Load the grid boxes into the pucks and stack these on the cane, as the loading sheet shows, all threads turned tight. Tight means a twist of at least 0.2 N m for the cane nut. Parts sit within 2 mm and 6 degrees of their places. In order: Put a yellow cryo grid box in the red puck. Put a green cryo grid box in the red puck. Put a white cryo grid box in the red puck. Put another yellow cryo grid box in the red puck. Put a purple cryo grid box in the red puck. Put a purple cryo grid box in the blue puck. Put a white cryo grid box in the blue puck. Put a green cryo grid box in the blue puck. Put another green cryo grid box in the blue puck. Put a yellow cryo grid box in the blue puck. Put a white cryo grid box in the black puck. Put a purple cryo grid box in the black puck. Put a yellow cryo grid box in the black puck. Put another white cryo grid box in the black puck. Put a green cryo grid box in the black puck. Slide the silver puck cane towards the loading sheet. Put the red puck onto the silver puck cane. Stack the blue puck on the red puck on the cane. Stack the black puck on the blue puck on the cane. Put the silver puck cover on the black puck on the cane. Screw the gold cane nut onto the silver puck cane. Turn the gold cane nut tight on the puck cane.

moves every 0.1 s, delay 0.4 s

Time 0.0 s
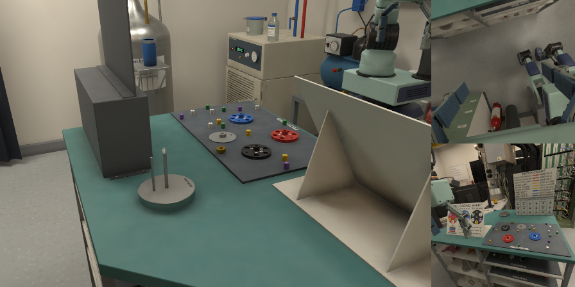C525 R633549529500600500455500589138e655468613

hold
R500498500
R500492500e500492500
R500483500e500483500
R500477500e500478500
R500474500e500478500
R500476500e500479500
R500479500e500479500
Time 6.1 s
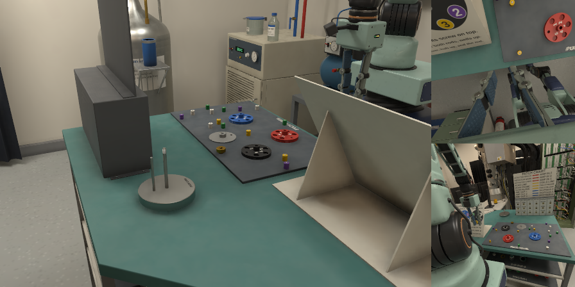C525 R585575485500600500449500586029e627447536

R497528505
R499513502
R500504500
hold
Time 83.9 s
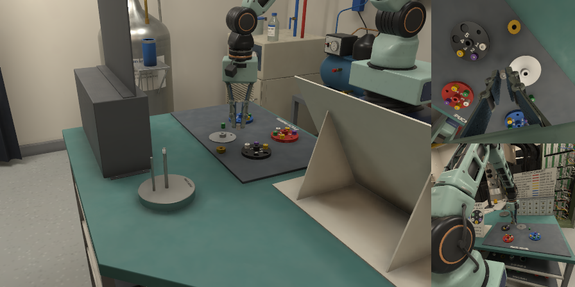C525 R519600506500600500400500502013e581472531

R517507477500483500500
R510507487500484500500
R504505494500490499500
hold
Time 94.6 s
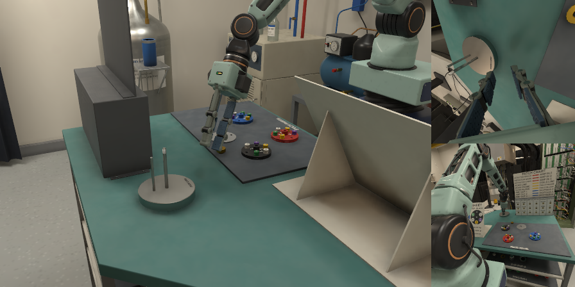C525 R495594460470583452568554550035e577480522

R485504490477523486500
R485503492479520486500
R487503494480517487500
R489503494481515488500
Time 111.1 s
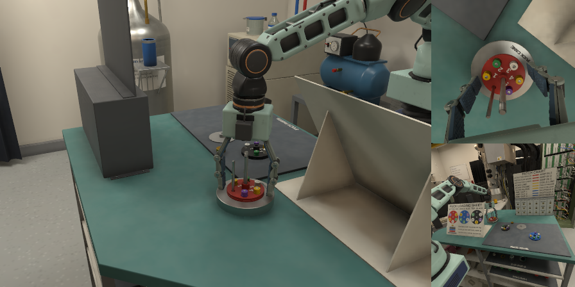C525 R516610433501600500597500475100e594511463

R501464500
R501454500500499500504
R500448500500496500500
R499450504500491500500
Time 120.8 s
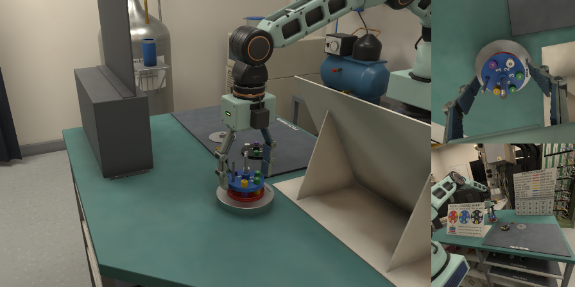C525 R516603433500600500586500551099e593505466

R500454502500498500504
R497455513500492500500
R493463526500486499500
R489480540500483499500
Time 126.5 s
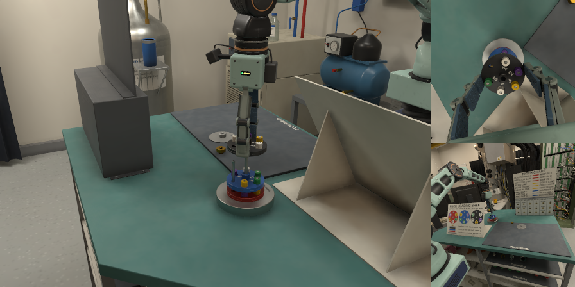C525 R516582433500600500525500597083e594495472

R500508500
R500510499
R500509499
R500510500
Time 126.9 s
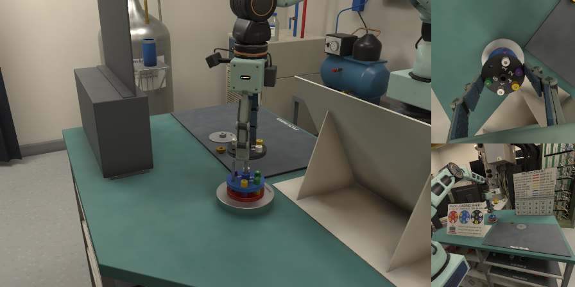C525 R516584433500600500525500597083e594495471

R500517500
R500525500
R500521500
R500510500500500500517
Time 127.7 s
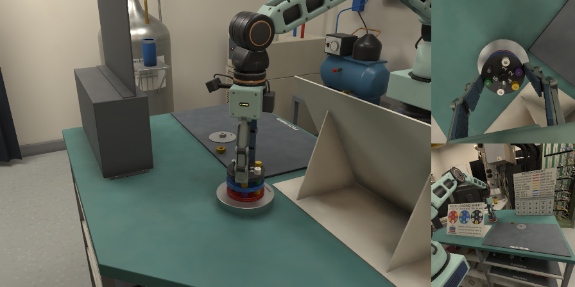C525 R516597433500600500525500597083e592501470

hold
R500491500
R500480500
R500465500500499500500
R499458504500498500460
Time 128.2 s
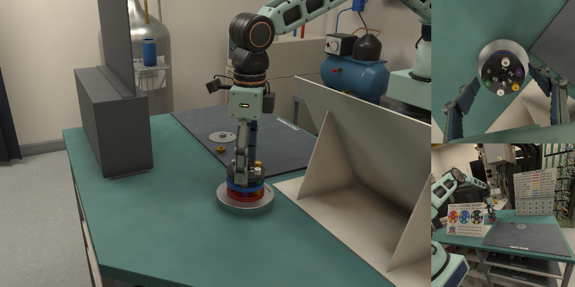C525 R516597433500600500525500597100e592501470

R495464519500497500460
R490479536500496500460
R487493546500495499460
R487501549500495499465
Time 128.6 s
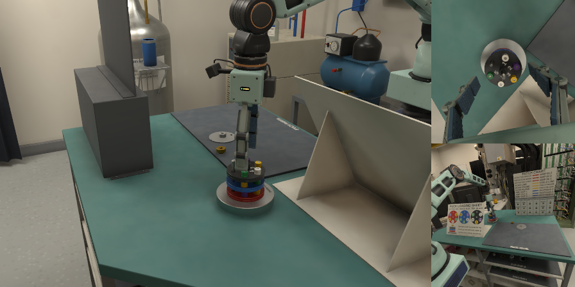C525 R516584433500600500523500597098e593495472

R489506550501495500500
R491508551501495500500e496491517
R493510551500495500500e496492517
R494513551500495500500e495494519
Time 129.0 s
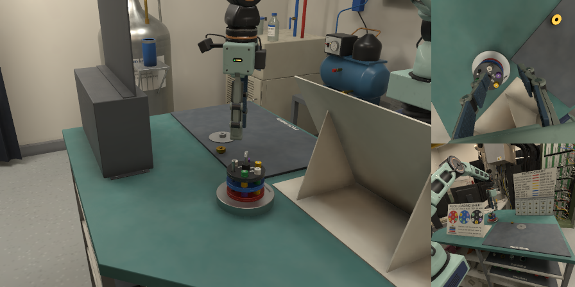C525 R511579452500600499517501599046e592488481

R496514551501495500500e494495521
R496514550501495500500e493496521
R497514549500495500500
R497515549500496500500
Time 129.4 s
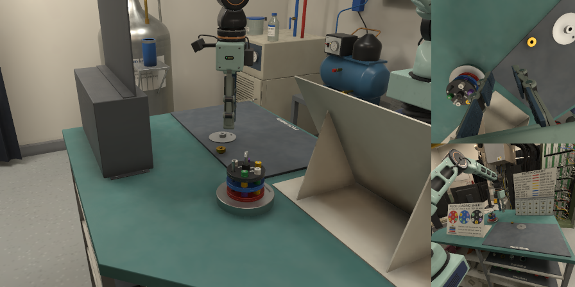C525 R508583471500600499510501600040e590485486

R497515549501496500500
R497517549501495500500
R498521545500495500500
R498525541500495500500
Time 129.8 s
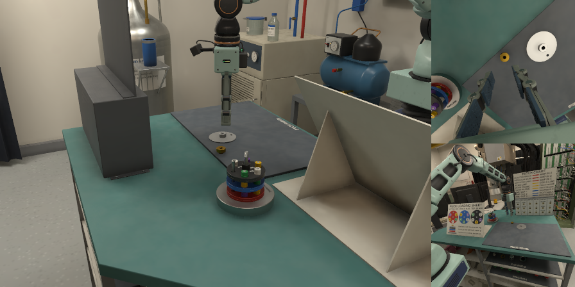C525 R506590495500600500502500600040e586484499

R498524526500496500500
R499520512
R500511504
R500504501
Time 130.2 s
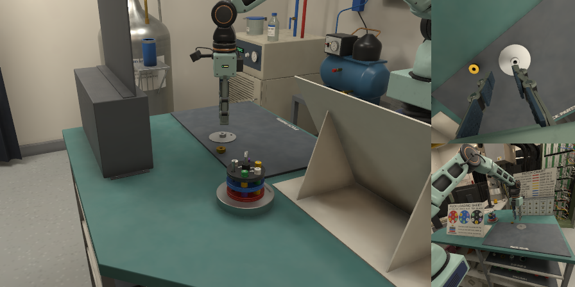C525 R505597513500600500495500600040e583486506

hold
hold
R499506500
R499513501
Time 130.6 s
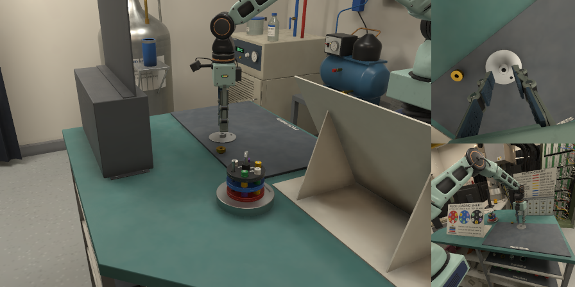C525 R504604518500600500493500600040e580490510

R499515501
R500513500500500500471
R500507500
R500503500
hold
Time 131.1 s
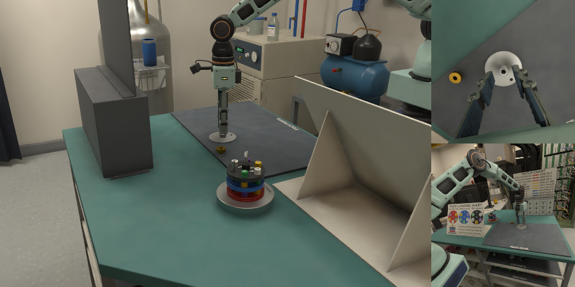C525 R504607518500600500493500600040e579491510

R500501500
hold
hold
R500491500
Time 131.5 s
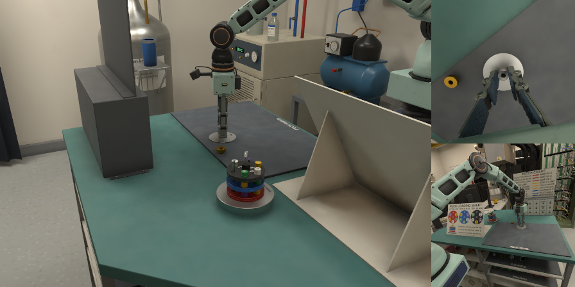C525 R504610518500600500493500600020e578493510

R500480498500498500500
R499472492500490500500
R499472484501481500500
R498476477501475500500
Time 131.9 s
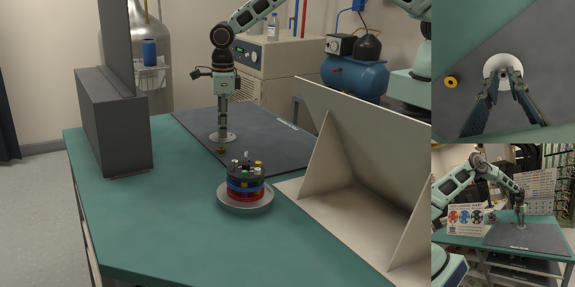C525 R504610518500600500493500600020e578493510

R498481472500471499500
R498486471500471499500
R499489470500471500500
R500489469500471500500
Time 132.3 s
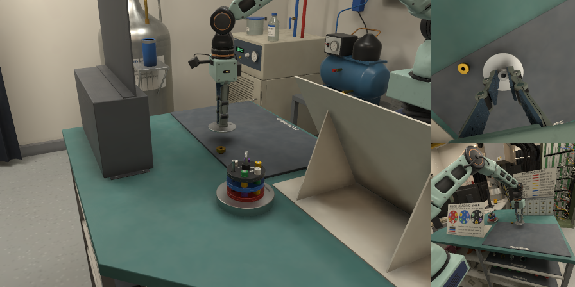C525 R503599514499600500473500596020e581488510

R501489468500471500500
R501490468500471500500
R501490468500471499500
R502489468499471499500
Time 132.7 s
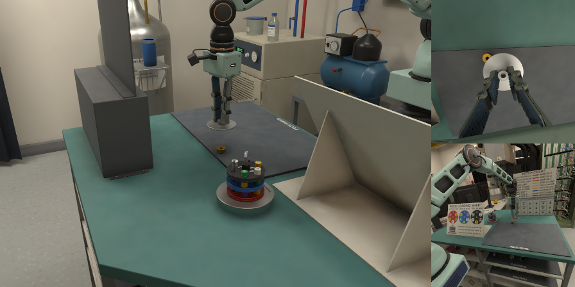C525 R503593501500600500435499576020e583486507

R502489468499471500500
R503490469500471500500
R503490469500471500500
R504491469500471500500
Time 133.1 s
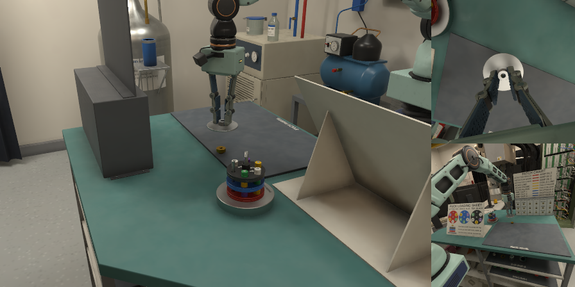C525 R504588485500600500406500535020e584486503

R505491469500471500500
R506491468500471500500
R506492468500471500500
R507493468500471500500
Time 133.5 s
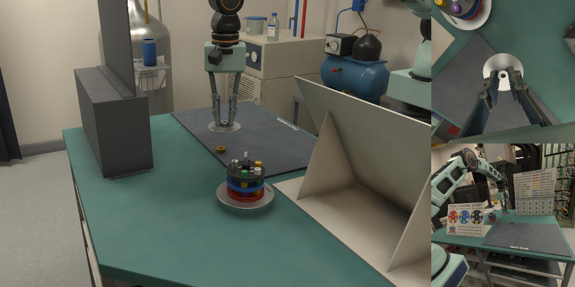C525 R505584473500600500400500497020e584486501

R507494468500471500500
R508495468500470500500
R509497468500471499500
R510498469500471499500
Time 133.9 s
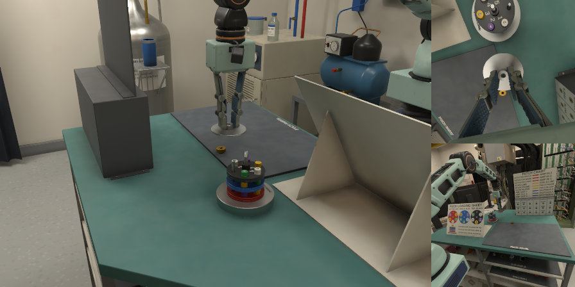C525 R508580460500600500411500455020e585487497

R510498470500471500500
R510500472500471500500
R508501476499471500500
R505503484499471500500
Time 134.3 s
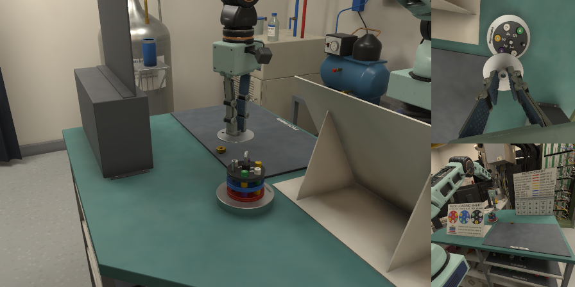C525 R511579446500600500439500421020e585490492

R503504491500472500500
R502503496500483500500
hold
hold
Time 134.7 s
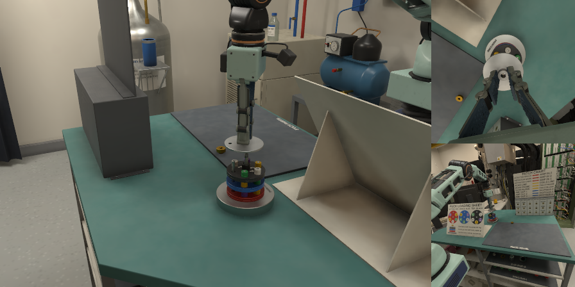C525 R515579435500600500479500402020e585493487

R500499500500500500500
hold
R501502500
R502504500500501500500
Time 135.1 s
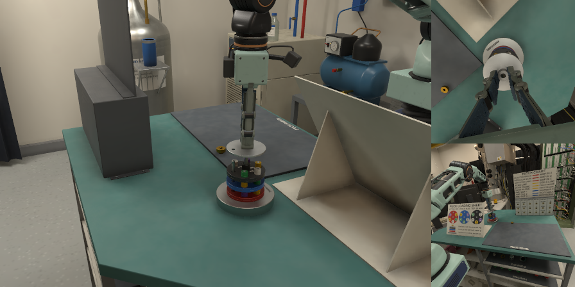C525 R516580433500600500499500400020e585494486

R501506500
R500508500
R500509500
R500510500
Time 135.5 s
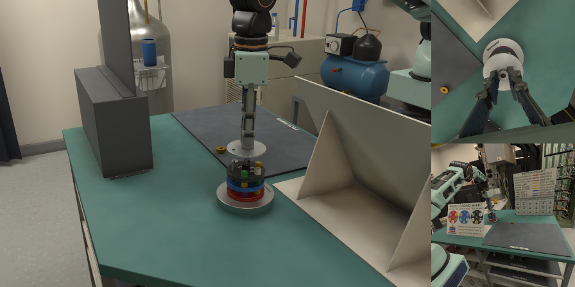C525 R516581433500600500499500400020e585494486

R500509500
R500508500
R500506500
R500505500
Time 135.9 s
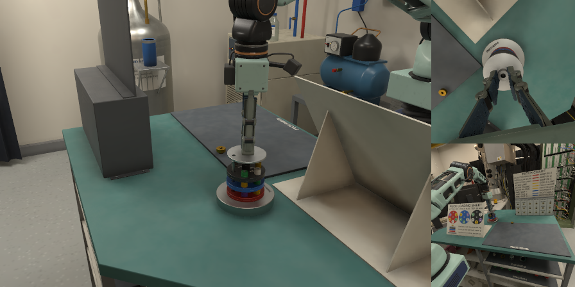C525 R516584433500600500499500400020e584496486

R500505500
R500505500500500500514
R500503500
hold
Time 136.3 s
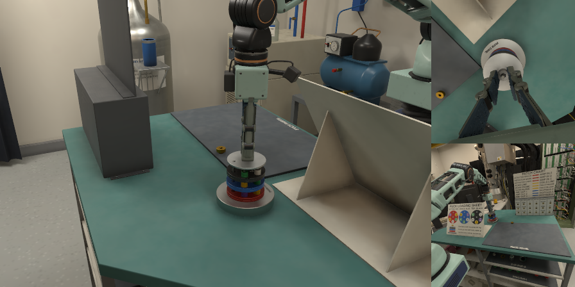C525 R516587433500600500499500400020e584497486

hold
hold
hold
R500490500
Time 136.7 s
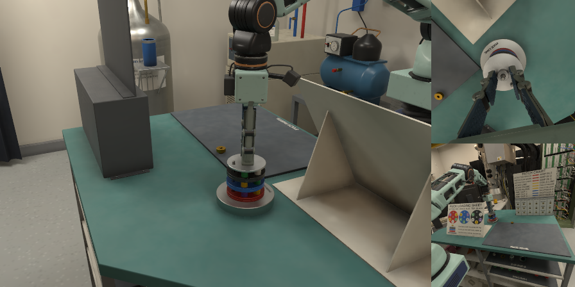C525 R516589433500600500499500400033e584497486

R500479502500500500510
R497470513
R494469526
R491480539500501499500e503482520
R489493549
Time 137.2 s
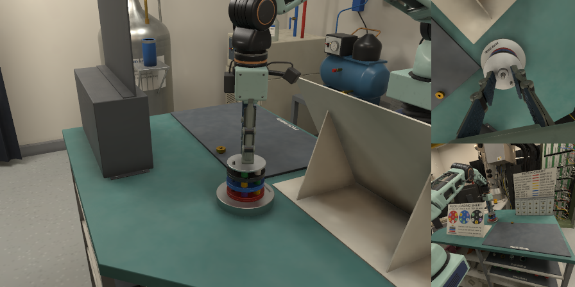C525 R516584433500600500499500400035e584495486

R488503554500501500500
R488510555500501500500
R489517551
R489524548501501500500
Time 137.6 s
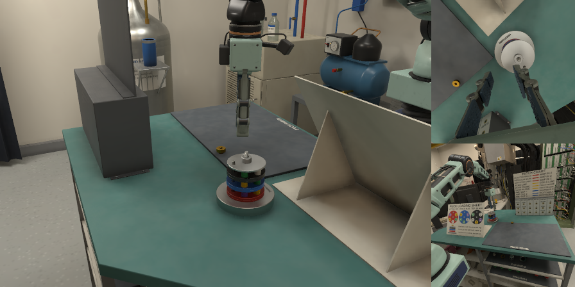C525 R513576446500600500498500400044e585489492

R489528545
R490532545500501500500
R491536541500501500500
R492537535500501500500
